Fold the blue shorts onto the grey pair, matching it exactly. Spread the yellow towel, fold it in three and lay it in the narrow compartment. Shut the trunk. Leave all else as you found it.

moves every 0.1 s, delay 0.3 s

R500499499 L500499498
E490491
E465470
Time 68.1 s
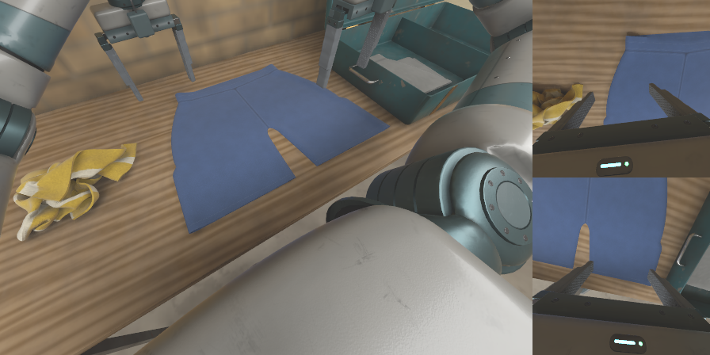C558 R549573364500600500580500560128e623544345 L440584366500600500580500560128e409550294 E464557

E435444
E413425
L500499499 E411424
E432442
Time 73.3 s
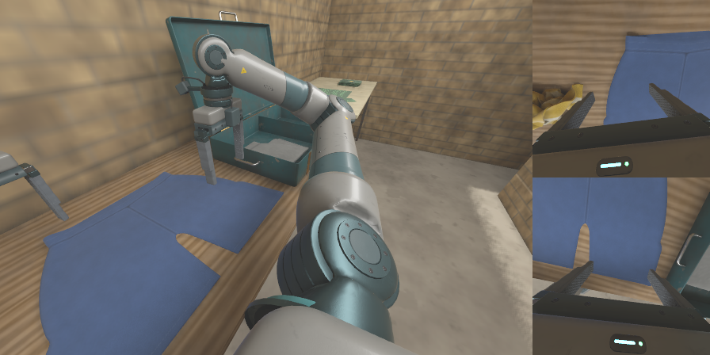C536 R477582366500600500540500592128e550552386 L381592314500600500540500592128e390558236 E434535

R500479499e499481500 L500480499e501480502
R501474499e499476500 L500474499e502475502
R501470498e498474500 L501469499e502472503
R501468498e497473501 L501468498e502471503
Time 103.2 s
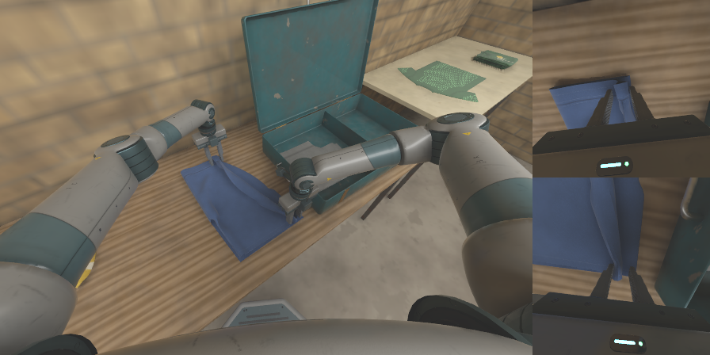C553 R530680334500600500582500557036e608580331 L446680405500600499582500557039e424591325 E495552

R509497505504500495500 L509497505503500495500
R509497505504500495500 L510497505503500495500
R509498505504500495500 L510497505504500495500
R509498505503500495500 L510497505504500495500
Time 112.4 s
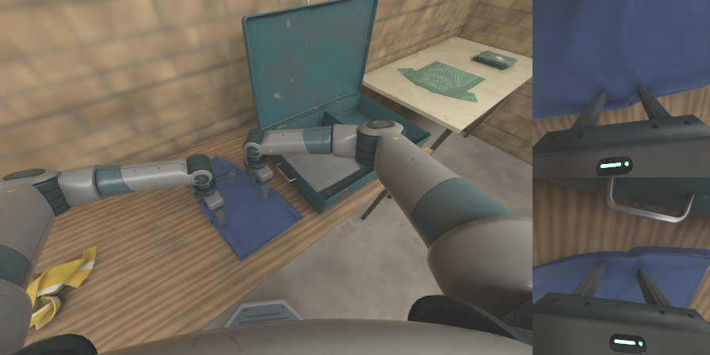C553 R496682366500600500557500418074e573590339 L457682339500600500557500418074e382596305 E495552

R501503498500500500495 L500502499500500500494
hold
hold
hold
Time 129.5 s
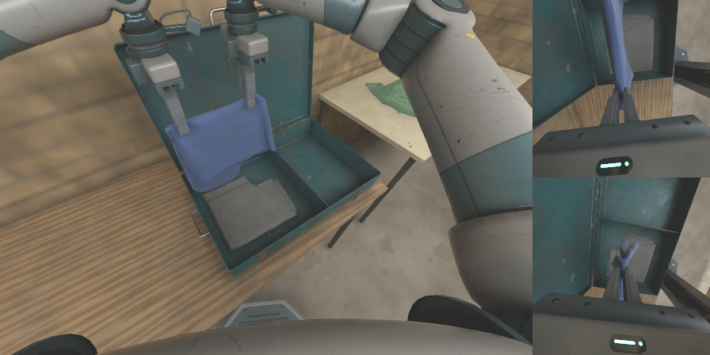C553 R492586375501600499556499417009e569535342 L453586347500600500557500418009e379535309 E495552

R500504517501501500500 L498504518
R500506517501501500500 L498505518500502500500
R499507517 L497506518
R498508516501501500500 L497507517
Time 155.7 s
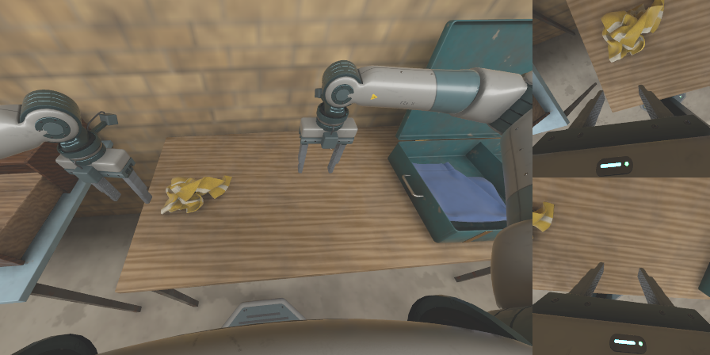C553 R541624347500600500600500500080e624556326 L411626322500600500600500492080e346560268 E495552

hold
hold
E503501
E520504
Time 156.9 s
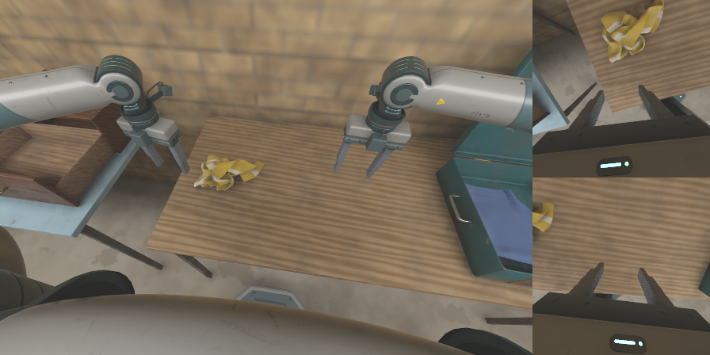C555 R569623334500600500597500475080e645555294 L437625342500600500595500467080e360559307 E509555

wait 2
R499500501500502500500 L503501502502502501503
R497502504500504500503 L506503504504505501497
R495503506500506500500 L509505507505507502500
R493504508500508500495 L510506508506507502500
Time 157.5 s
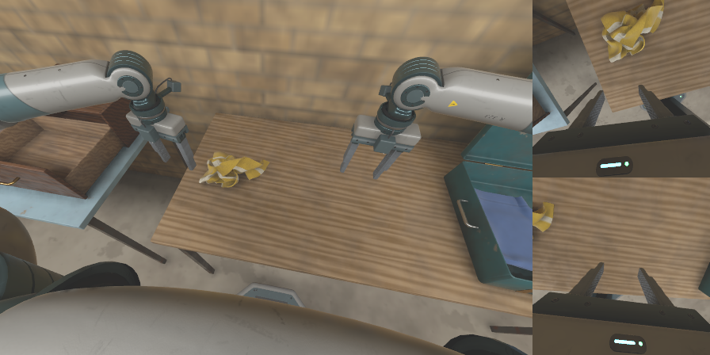C556 R571623333500600500596500474080e645555292 L439625343500600500594501466080e361559309 E510555

R492505509500509500500 L510507509507508502500
R492506510500510500500 L510508509507509502496
R491506511501511500500 L511509510508509502500
R490506513501512500497 L511509510508510502500
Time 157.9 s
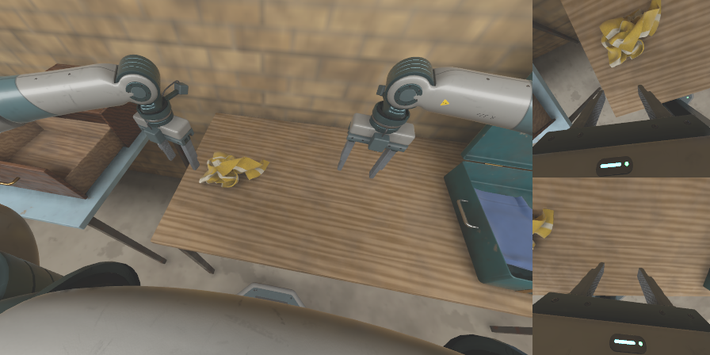C556 R569624336500600500594500467078e644556294 L441627346498600506591504460077e363560311 E510555

R490507514500513500507 L512509511508510502500
R489508514500513500500 L513510511509511503496
R488508515500514500500 L513511510509511503500
R488508516501515500500 L514511510510512503497
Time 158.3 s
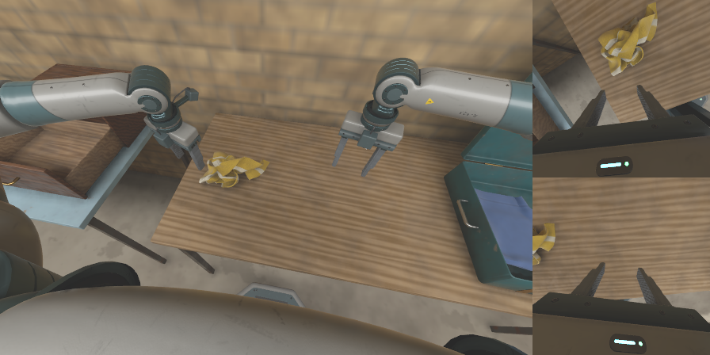C556 R565627341500600500588500453075e639557299 L445630350496599516585511449073e366562314 E510555

R487508517501516500500 L513511509510512503500
R487509518501516500496 L513511509510512503500
R486509518500517501500 L513512508510512503500
R486510518500517501500 L513512507510512503495
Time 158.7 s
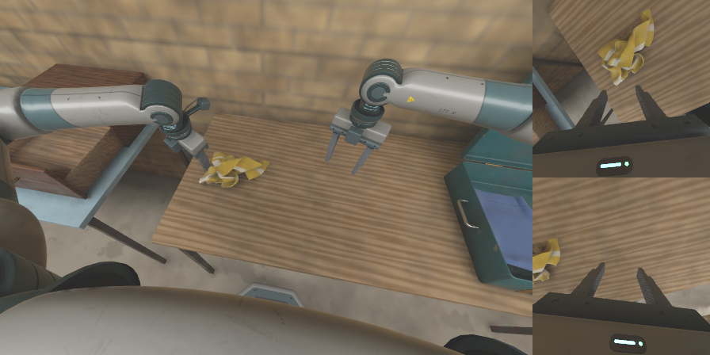C556 R562629345500600500580500441075e636559302 L449634353496597526578519441066e369564317 E510555

R486510519501517500500 L513513506510512503500
R485510519501517500497 L512514504510512503500
R485509519501518500500 L512513503511512504500
R485509519500518500500 L510513502512510505500
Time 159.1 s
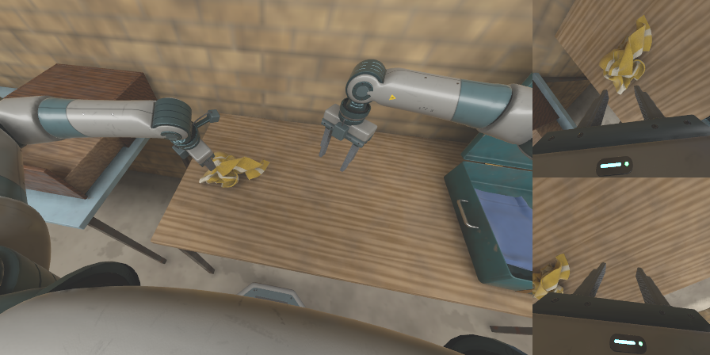C556 R557633352500600499567500426071e630561306 L453638357497593537569529433061e372568319 E510555

R486510519500518500500 L509513502513507507500e516515511
R486510519501517500500 L509514502513505508497
R486510519501517500500 L509513502513503509507
R487509518501516500496 L509513501513503509500
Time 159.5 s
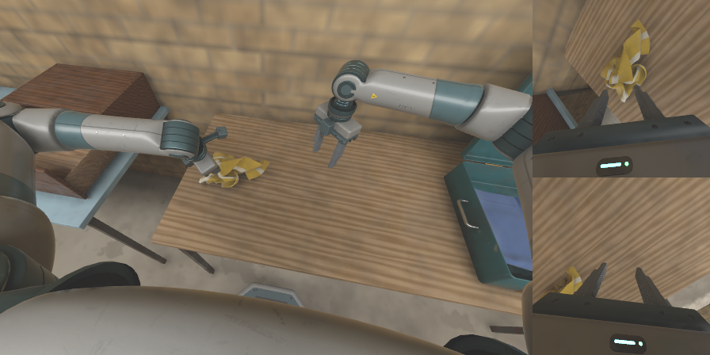C556 R552636359500600500551500414068e623564311 L457643358497587549558541430061e374573320 E510555

R487509518501516500500 L508513500513502509500
R487508517501516500500 L507513500513502509500
R487508516501515500500 L506512500512502509500
R488508515500514501500 L507512500512503508503
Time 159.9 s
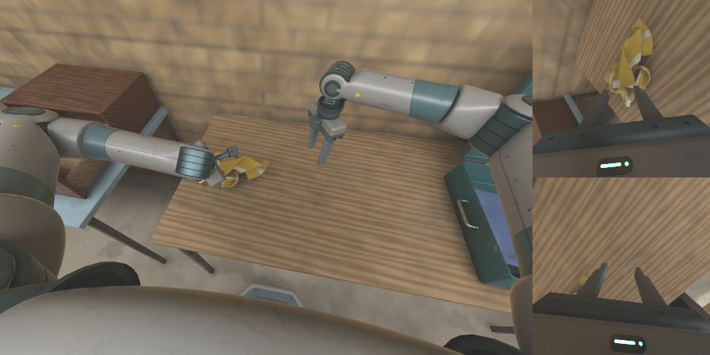C556 R547640366500600500530500405064e615567316 L460649359491577563549558435058e383581326 E510555

R489508514500514501500 L506512500511503508500
R490507514501513500497 L506511500511502507495
R491506513501512500507 L505511500511502507500
R491505512501511500500 L505511499510502507500
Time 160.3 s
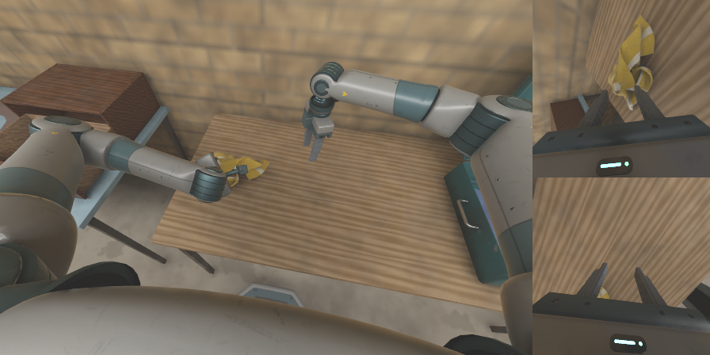C556 R542644372500600499513499401064e608569318 L462653359486567573541571443061e391589328 E510555

R492505510500510500500 L504510499510502507500
R493504509500509500500 L505509499509502506500
R494504508500508500500 L505508499508502506500
R495503507501507500500 L503508498507501505500
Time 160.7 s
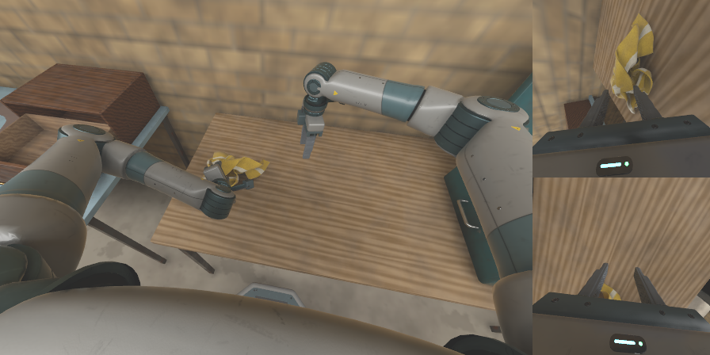C556 R539646376500600500500500400061e603571321 L463657360482556581533581451056e398596329 E510555

L503505498505501504500e512506503
R498500501
hold
hold
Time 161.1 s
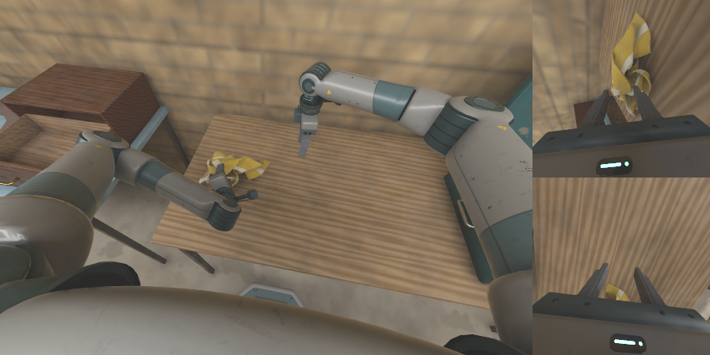C556 R537647379500600499492500400061e600571321 L464660360481549585528586457056e402599329 E510555

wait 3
L500499500
hold
hold
L500499499
hold
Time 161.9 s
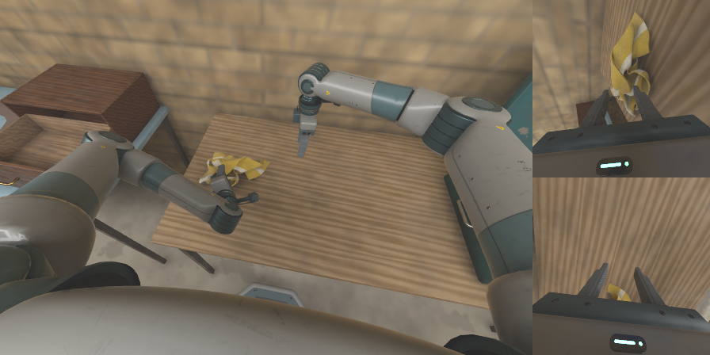C556 R537648379500600500491500400061e600572322 L464661359481547586527587458056e404600330 E510555

hold
L500500501
L500502503
L500504506
L501506507
L500507509501500499500
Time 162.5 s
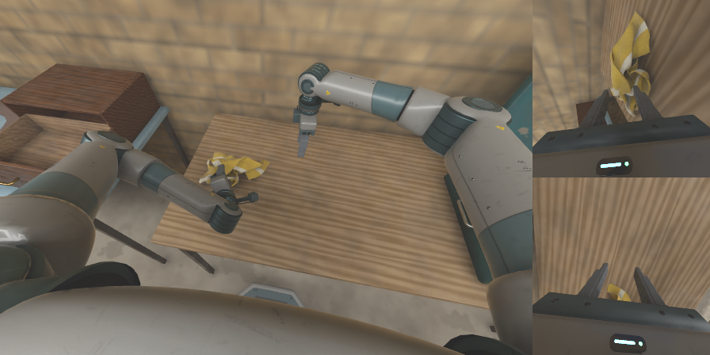C556 R537647379500600500491500400061e600572322 L464661360480547586527587458056e403600330 E510555

L500507511
L499507512
L498506513500500500500
L497505514
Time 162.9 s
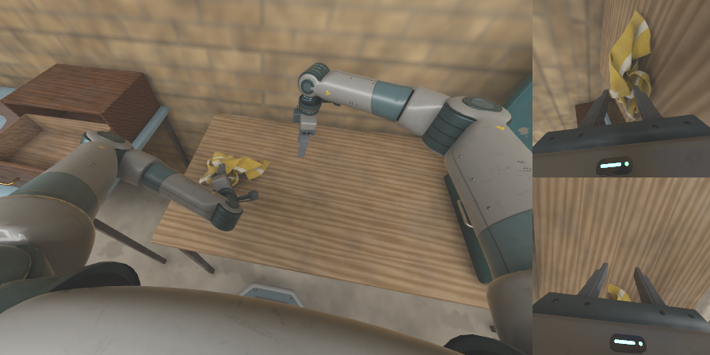C556 R537647379500600500491500400061e600572322 L464663363481547586527587459056e403600330 E510555

L496503515
L496502515
L497501515e498492503
L497500514
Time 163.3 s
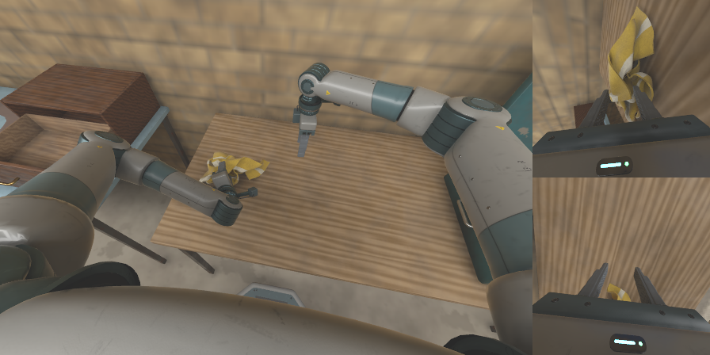C556 R537647379500600500491500400061e600572322 L463666368481547586527587459056e402600329 E510555

L498499512
L498500509
L499499507500500500497
L499499505500500500496
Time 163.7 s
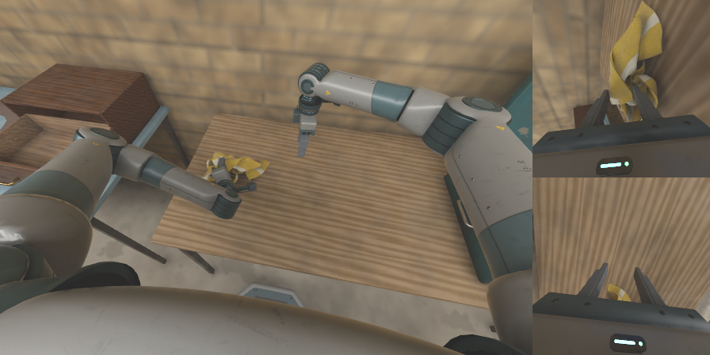C556 R537647379500600500491500400061e600572322 L462666374481547586527587459056e401597330 E510555

hold
L500499500500500500503
L501499499
hold
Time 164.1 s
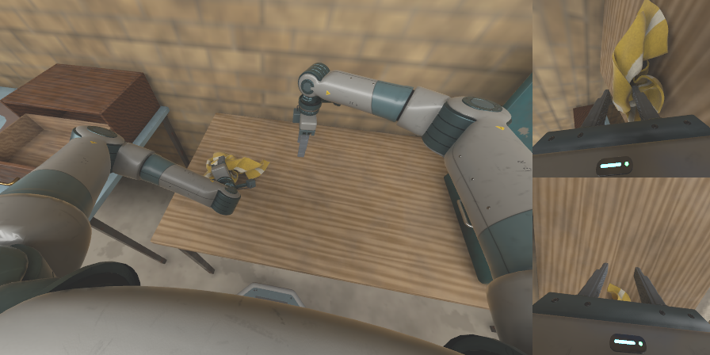C556 R537647379500600500491500400061e600572322 L461666376481547586528587459052e400596330 E510555

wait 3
L501500498500500500489
L502501498500500500478
L502502497
L502503497500500500490
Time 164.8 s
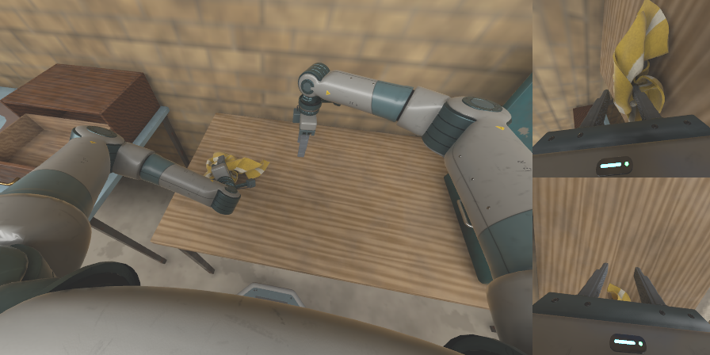C556 R537647379500600500491500400061e600572322 L461667376481547586528587459055e400596330 E510555

L502503497
L501503497500500500490
L501503497501500500490
L501503497501500500493
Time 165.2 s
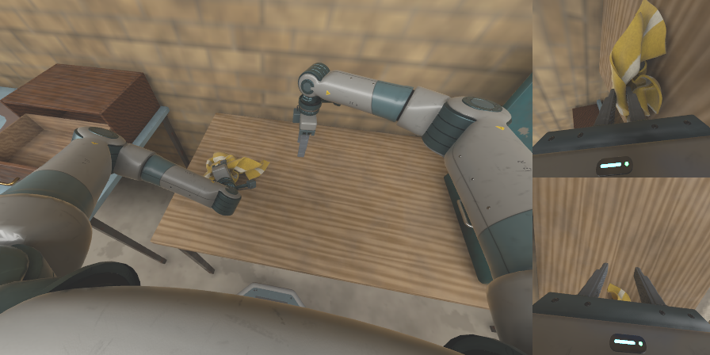C556 R537647379500600500491500400061e600572322 L462668375481547586528587459023e401597330 E510555

L502503497500500500493
L502503497
hold
hold
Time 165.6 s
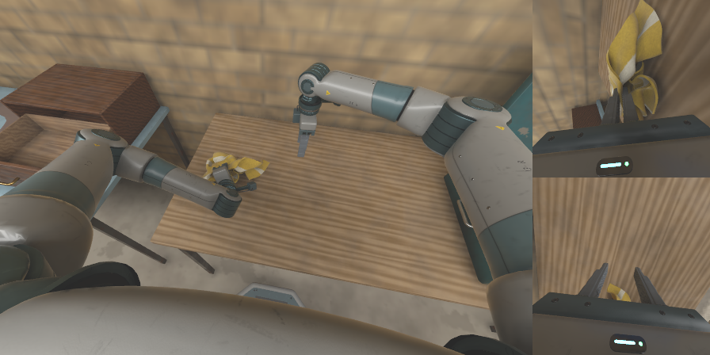C556 R537647379500600500491500400061e600572322 L462669375481547586528587459007e401598330 E510555

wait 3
L500496499499501501500
L501493499497502502500
L501490499495503503500
L501488499494504503500e495482506
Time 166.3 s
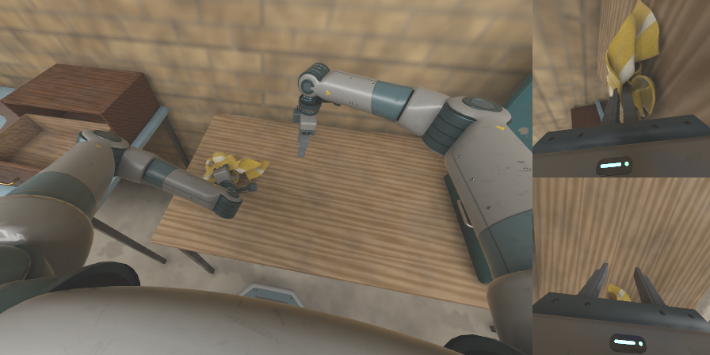C556 R537647379500600500491500400061e600572322 L463670374481547586528587459007e402599329 E510555

L501486499493505504500
L501484499492506504500
L502483499490506505500
L502482499489507505500
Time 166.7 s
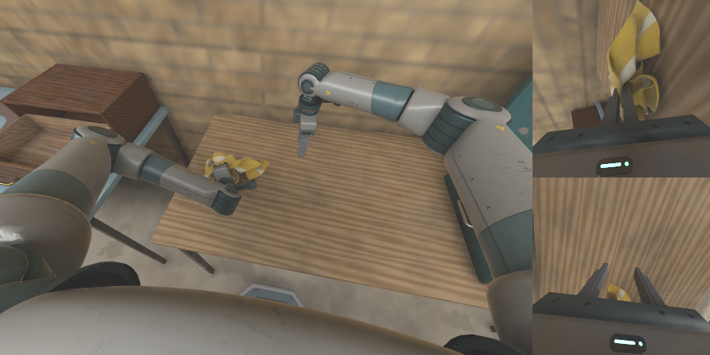C556 R537647379500600500491500400061e600572322 L463667374482551584524585453007e400594331 E510555

L502481500488507504500
L502481501488507503500
L501481502486506502500
L500481504485506501500e487463502
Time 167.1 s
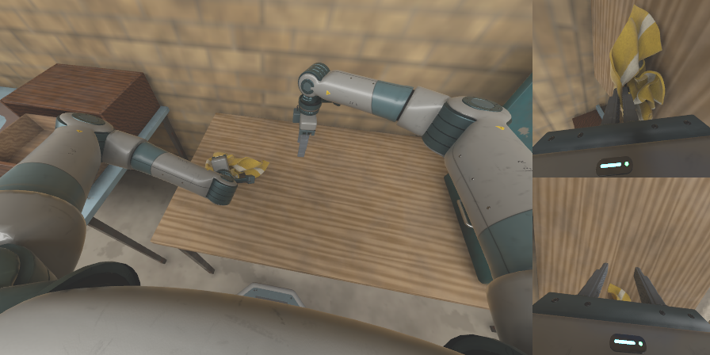C556 R537647379500600500491500400061e600572322 L463662374485558580516581444007e397588332 E510555

L499480507485505500500
L499480509485505499500
L497480511485505499500
L497480513485505498500
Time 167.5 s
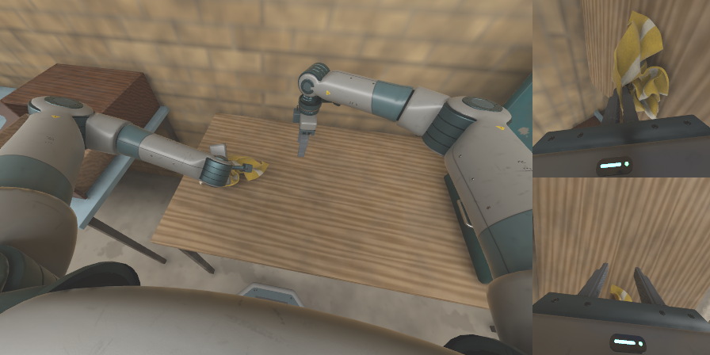C556 R537647379500600500491500400061e600571322 L463656375489569571509572431007e393577333 E510555

L496481515485504498500
L496482516486504499500
L496483516487504499500
L495484516488504499500
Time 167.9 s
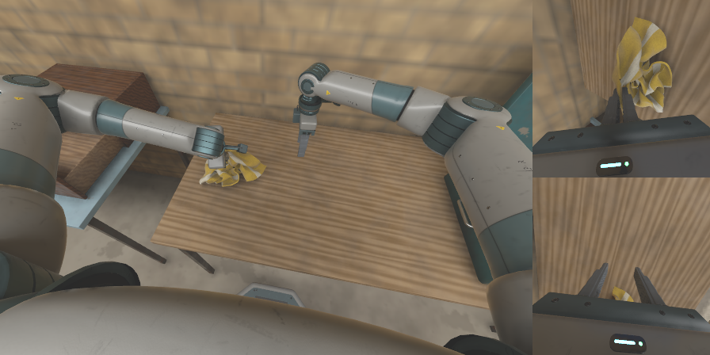C556 R537647379500600500491500400061e600571322 L462650379493581559506559419007e388566332 E510555

L496486515489504499500
L496487514491503499500
L497489512492503499500
L497490510493502499500
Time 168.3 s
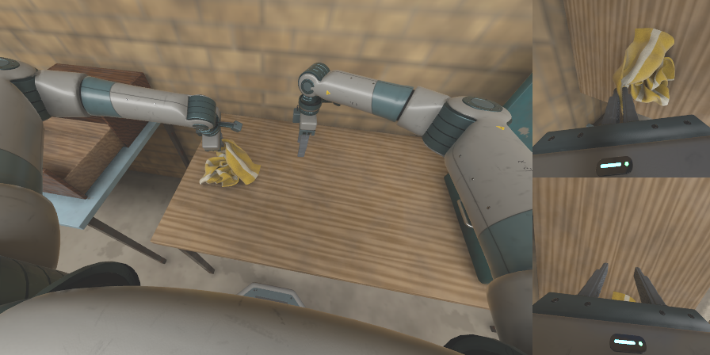C556 R537647379500600500491500400061e600571322 L460645385497589546503546411007e385558331 E510555

hold
hold
hold
hold
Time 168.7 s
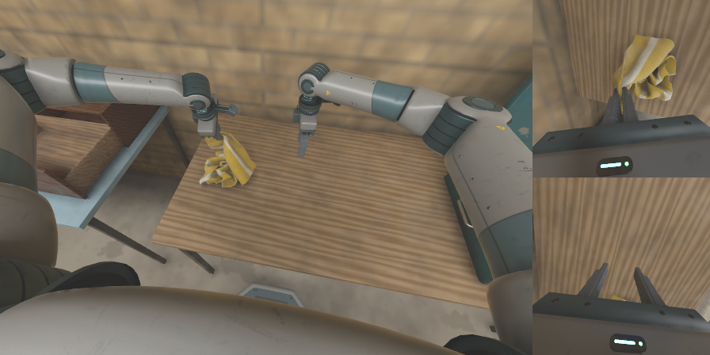C556 R537647379500600500491500400061e600571321 L459641390500594535500535406007e385553331 E510555

R497501499500501501500
R493503500501502503503
R487506500501502504500
R483508501501503505500
R479510501501504506496
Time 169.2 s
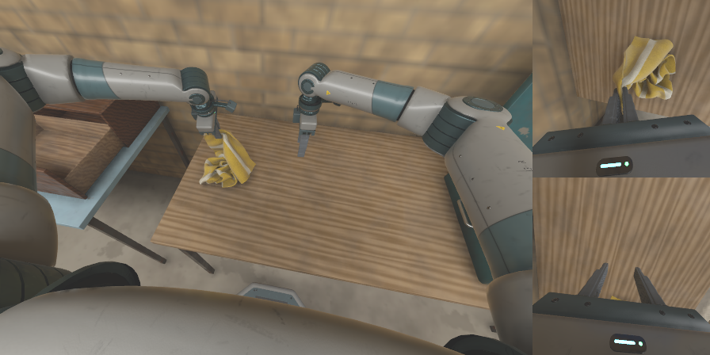C556 R537647379500600500491500400061e600572322 L459641390500594535500535406007e385553331 E510555

R476511501502505507500
R473512501502505509500
R470513501503505509500
R469515502503505510500 L501498499
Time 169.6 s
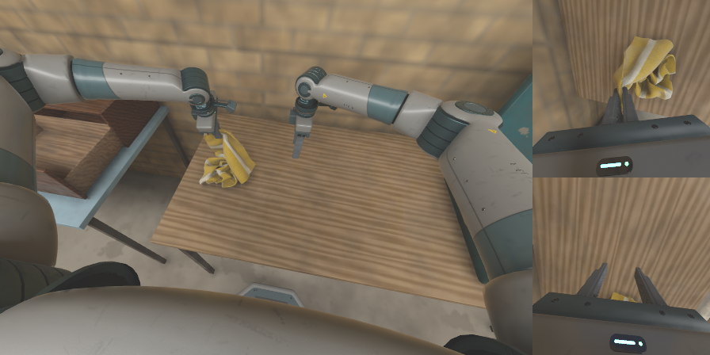C556 R531650380495600501487500401063e598574322 L459641390500594535500535406007e385553331 E510555

R467516502503506510500
R467515503503506511500
R466515502503506511503
R467514502503506510500
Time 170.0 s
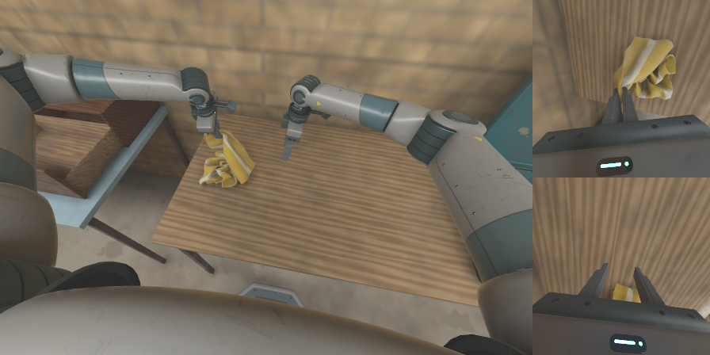C556 R522655380485599504482501402060e595580321 L459641390500594535500535406007e385553331 E510555

R468514502502506510497
R470513503502505509500
R472512502502505509500
R475511502502504508500
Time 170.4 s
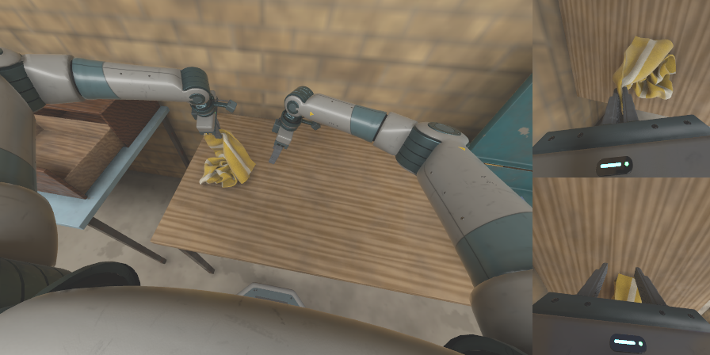C556 R510660382474596508474501403063e592586320 L459641390500594535500535406007e385553331 E510555

R480510501502504507500
R484507501502504506500
R487505500
R491502499
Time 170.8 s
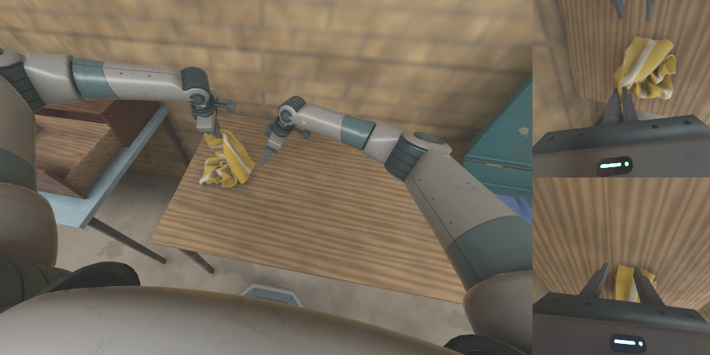C556 R500665383465593511469500405059e588592319 L459641390500594535500535406007e386553331 E510555

R496500499501501501500
hold
R501499499
hold
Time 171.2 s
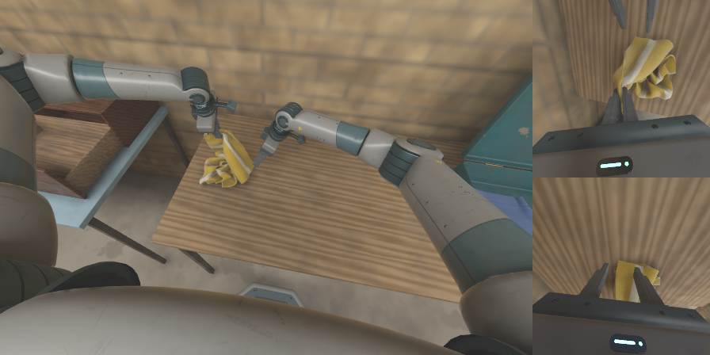C556 R495667383461591514466500406059e586595319 L459641390500594535500535406007e385553331 E510555

hold
R497500500500499500503 L501500499
R494502501500499500495 L502501498
R491504502 L503502498
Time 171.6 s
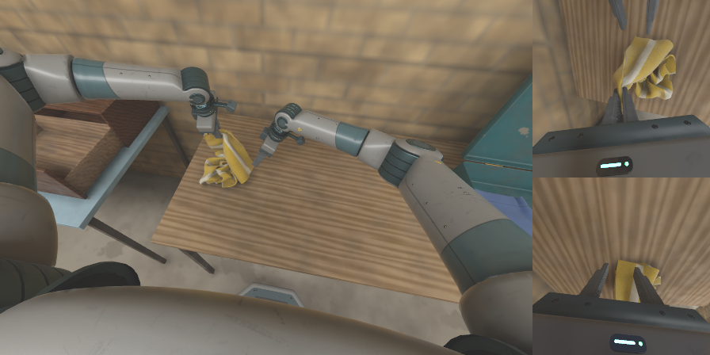C556 R495668383461591515465500406059e586596318 L459641390500594535500535406007e386553331 E510555

R490505504500500501497 L503502498
R489507504 L504502498
R489509504 L504503498
R490510503 L505503498
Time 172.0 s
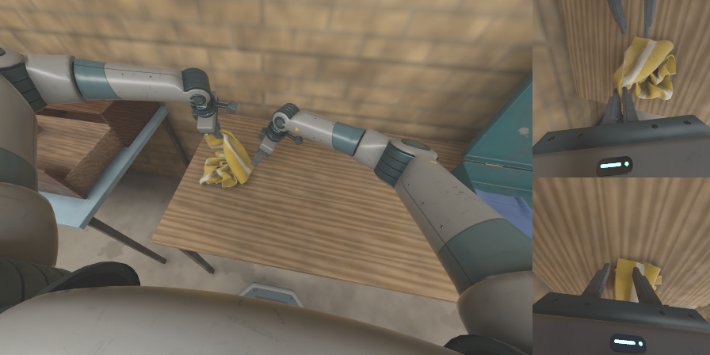C556 R492669384460591514466500406051e583596319 L459641390500594535500535406007e386554331 E510555

R492511503 L505504498
R493511502 L504503499
R496512501501500500503 L504503499
R497511500 L504502499
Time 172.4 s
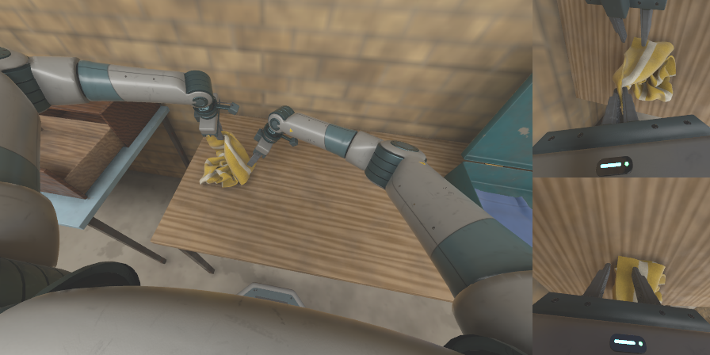C556 R489673386460590514466499406051e578598319 L461643390500594535500535406007e387555332 E510555

R499509499500500500494
R500505499 L502500498
hold
hold
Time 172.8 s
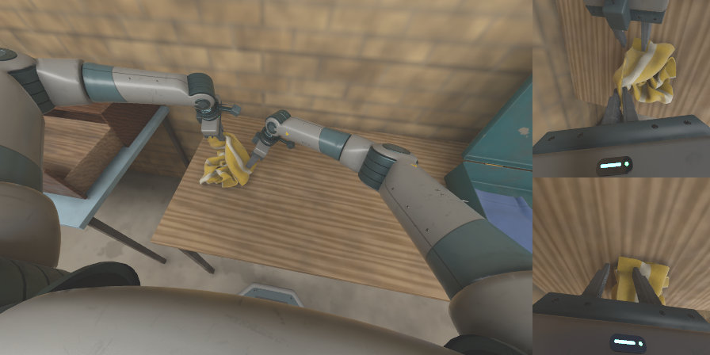C556 R487676387460590514466500406054e575599319 L462644390500594535500535406007e388555332 E510555

L501499499
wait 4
R500499499
R500500499
R500501499
R500502499
hold
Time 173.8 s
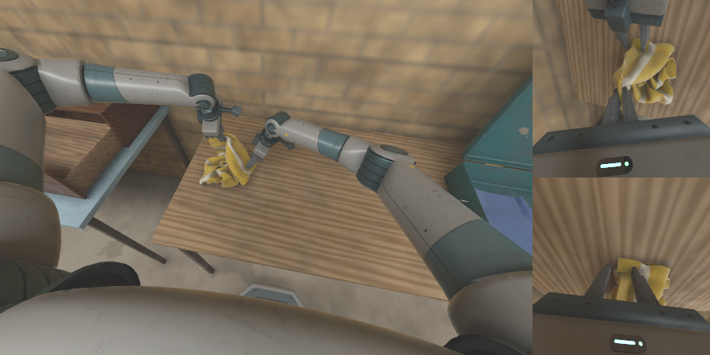C556 R487678387460590514466499406048e574600318 L462644390500594535500535406007e388556333 E510555

R500500499
R500500499
hold
R500500499
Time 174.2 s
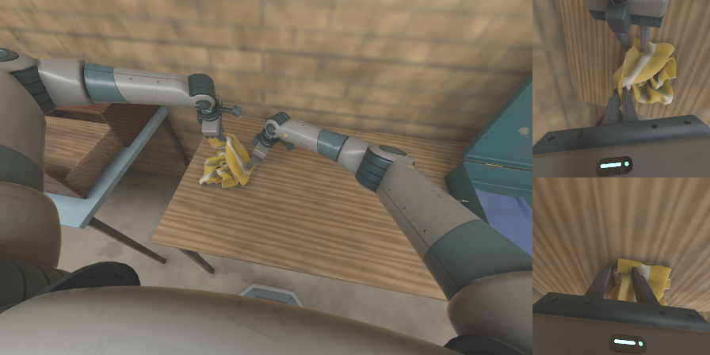C556 R487678387460590514466499406048e574600318 L462644390500594535500535406007e388556333 E510555

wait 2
L499496499e501496501
L497493499
L495489499
L494488499
L494488499
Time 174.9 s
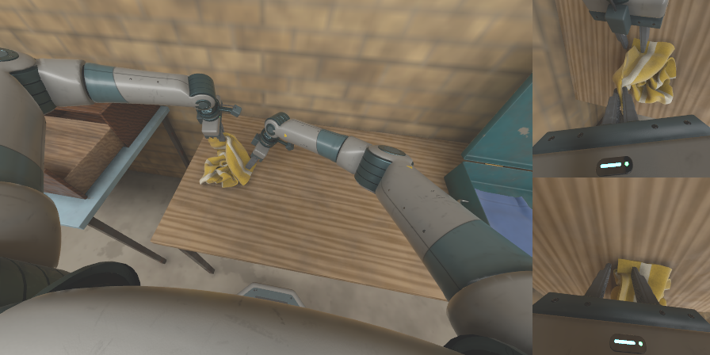C556 R487679387460590514466499406048e573600318 L462644390500594535500535406007e388555333 E510555

L495489499
hold
L499494499
hold
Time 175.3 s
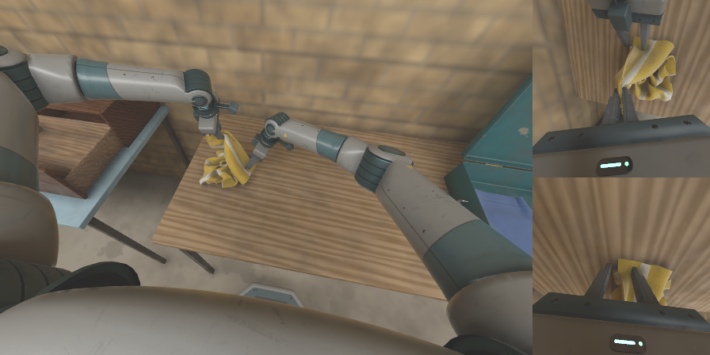C556 R487678387460590514466499406048e573601318 L460641390500594535500535406007e386553331 E510555

hold
hold
R501501498501500499494
R502501499
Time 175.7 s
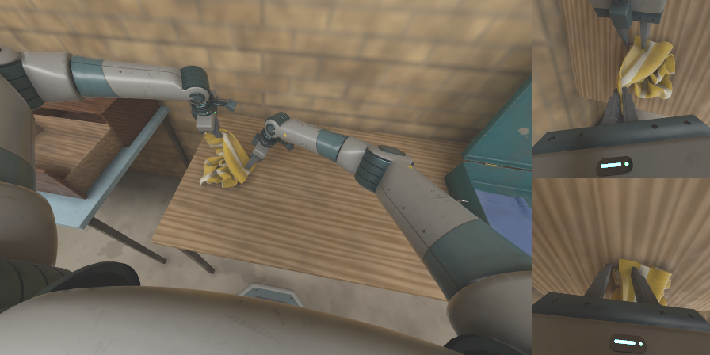C556 R486678387459590514466499406048e573601318 L459640390500594534500534406007e386552331 E510555

R503501500501500499494
R504501501
R504501502500500500492
R504501502
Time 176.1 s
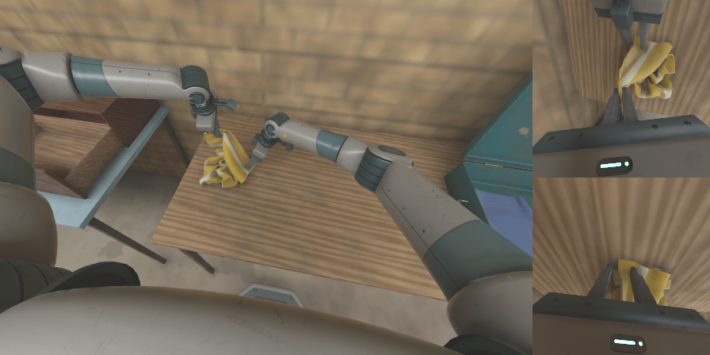C556 R486678387460590515466500406036e573601318 L459640390500594534500534406007e386552331 E510555

R503502502500500500495
R503501501
R503501501500500499494
R504501501
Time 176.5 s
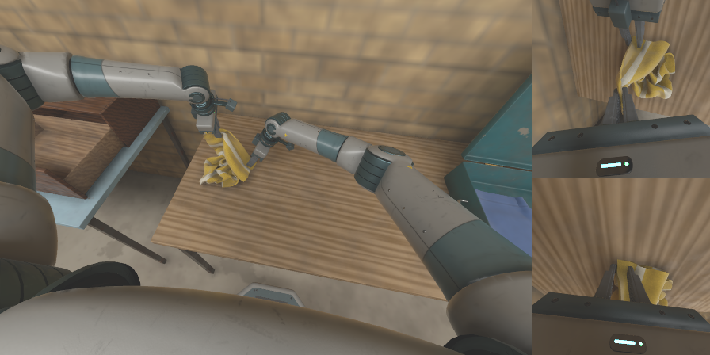C556 R487679388459590514466499406023e573601318 L459640390500594535500535406007e386552331 E510555

R504502502500500499493
R504502502
R504501501500500500497
R504501501
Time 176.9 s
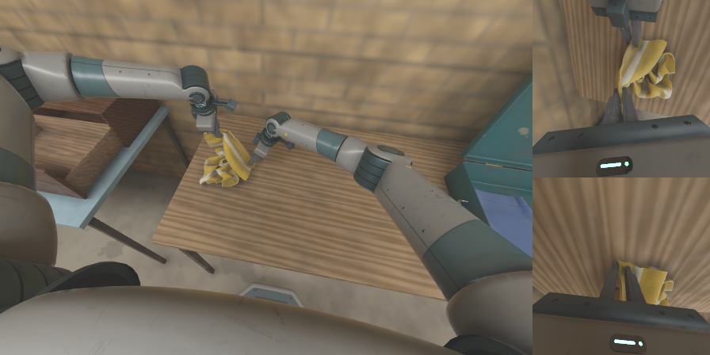C556 R488679389460590514466499406010e573600318 L459640390500594535500535406007e386552331 E510555

R505501501
R504502502
R504502502
hold
